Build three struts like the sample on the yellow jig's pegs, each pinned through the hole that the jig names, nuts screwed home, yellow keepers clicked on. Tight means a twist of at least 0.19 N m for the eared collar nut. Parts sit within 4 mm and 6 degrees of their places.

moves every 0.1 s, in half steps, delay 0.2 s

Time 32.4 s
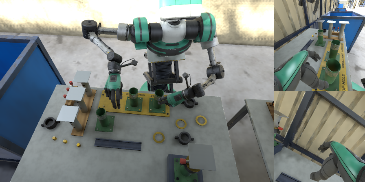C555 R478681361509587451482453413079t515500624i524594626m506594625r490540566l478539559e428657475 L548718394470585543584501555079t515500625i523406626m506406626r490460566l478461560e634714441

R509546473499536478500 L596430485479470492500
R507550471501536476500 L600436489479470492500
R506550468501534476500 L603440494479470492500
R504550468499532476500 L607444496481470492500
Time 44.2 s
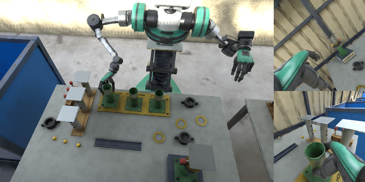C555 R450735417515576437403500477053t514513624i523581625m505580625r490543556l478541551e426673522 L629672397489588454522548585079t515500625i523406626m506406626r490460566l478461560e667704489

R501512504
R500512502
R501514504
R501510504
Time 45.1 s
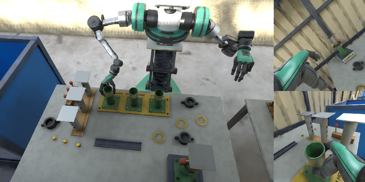C555 R450741417516575436403500476053t515513624i523581625m506580625r490543556l478541551e426675521 L629672397489588454522548585079t515500625i523406626m506406626r490460566l478461560e667704489

Rt499500500i499500500m500499500
R502502502t500499500i500501500m500501500
Rt500499500i500501500m500501500
Rt500499500i500502500m500502500
Rt500498500i500502500m500502500
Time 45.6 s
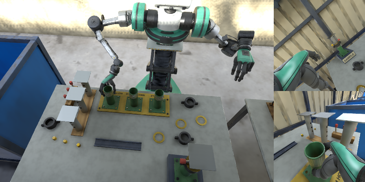C555 R450741417515575436403500477057t515511624i523584625m506583625r490543556l478541551e426675521 L630672397489588454522548585079t515500625i523406626m506406626r490460566l478461560e667704489

Rt500491499i500508500m500508500r500498504l500500502
Rt500488500i500513500m500515500r500499504l500499503
Rt500491500i500511500m500511500r500498507l501498506
Ri501504500m500504500r500500504
Ri501498500m500498500r500500504l500500503
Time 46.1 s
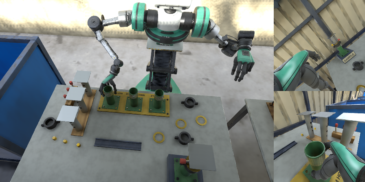C555 R450742417516575436403500476078t515501624i523594625m506594626r490542559l478541553e426675521 L630672397489588454521548585079t515500625i523406626m506406626r490460566l478461560e667704489

Rt500501500i500496500r500500502l500500502
Rr500500502l500500502
Ri500499500
Rr500500501
Rr500499501l501500501
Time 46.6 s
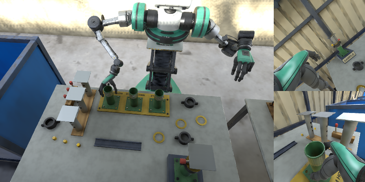C555 R450742417515575436403500476078t515500624i524593625m506594626r490540566l479539559e426675521 L630672397489588454522548585079t515500625i523406626m506406626r490460566l478461560e667704489

hold
Rr500499501
hold
R498496502 L500502500t500504500i500497500m500497500
R496484513 L494514503504504499500t500509500i500494501m500492500
R493468523 L486532504510510499500m500492499
R489446536504496501500 L475560508516516496500i500495499
R486430540511490505500 L465582511519522493500
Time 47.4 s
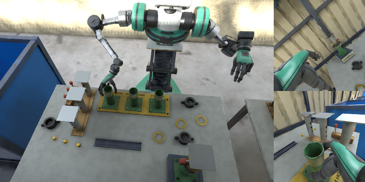C555 R449739420515575436403500477078t515500624i524593625m506594626r490540566l479539559e426672523 L628675397488589457524545586093t515507624i524400626m506399626r490460566l478461560e667705490

R484420531514480510500 L458596514523526493500
R486420514516470514500 L456600514525526490500
R487426496514464516500 L456602514525526488500
R490430485511464519500 L454602517524526486500
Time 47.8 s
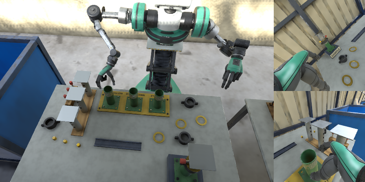C555 R446724426518581445407497465078t515500624i524593625m506594626r490540566l479539559e427659534 L620694401487595473540531586094t515509624i523402627m506398625r490460566l478461560e666708493

R492438483507464521500 L454602517524526486500
R493442483503464522500 L454602519524526484500
R495446482501464522500 L454602519522524485500
R495450482499466524500 L452600521518522485500
